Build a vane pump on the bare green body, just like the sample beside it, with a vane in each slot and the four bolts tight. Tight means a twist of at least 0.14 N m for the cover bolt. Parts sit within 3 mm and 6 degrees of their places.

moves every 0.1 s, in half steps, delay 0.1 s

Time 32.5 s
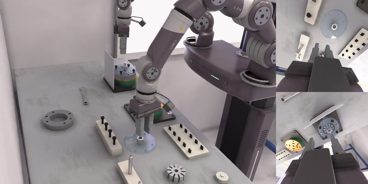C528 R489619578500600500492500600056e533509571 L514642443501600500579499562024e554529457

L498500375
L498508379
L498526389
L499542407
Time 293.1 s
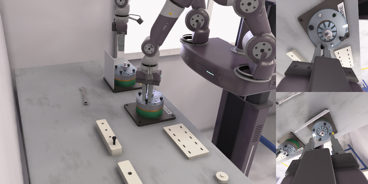C528 R486619587500600500492500600056e530509580 L519645508501600501595499470012e554529500

L502500500500610502500
L502500500500602502500
L502500500500588502500
L504500499500570500500
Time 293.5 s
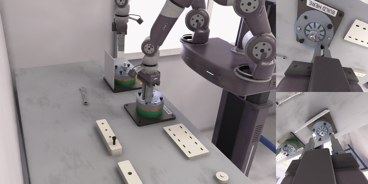C528 R486619587500600500492500600056e530509580 L519645508501600500545500411012e554529500

L504500499500550500500
L504500499502532500510
L504500499502514500508
hold
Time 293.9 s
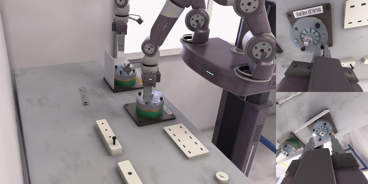C528 R486619587500600500492500600056e530509580 L519645508501600500506500400020e554529500

hold
L502498498500492500500
L502498498500476500500
L502498500500454500500
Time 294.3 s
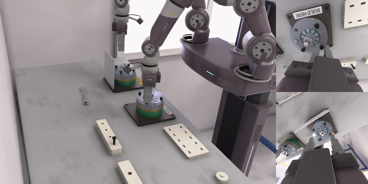C528 R486619588500600500492500600056e530509580 L519646508501600501506501400020e554529500

L502498500500428500500
L502498500498408500500
L502498500498398500500
L502498500500392500500
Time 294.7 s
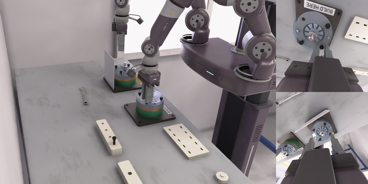C528 R486619587500600500492500600056e530509580 L519645508501600500554500416020e554529500

L502498500500392500500
L504498497500390500500
L504498499500390500500
L502498500500390500500
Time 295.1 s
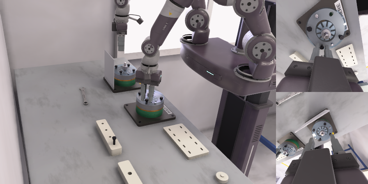C528 R486619587500600500492500600056e530509580 L519645508501600500598499481020e554529500

L502500500500390500500
L502500500500390500500
L502498500500392500500
L502498498500390500500
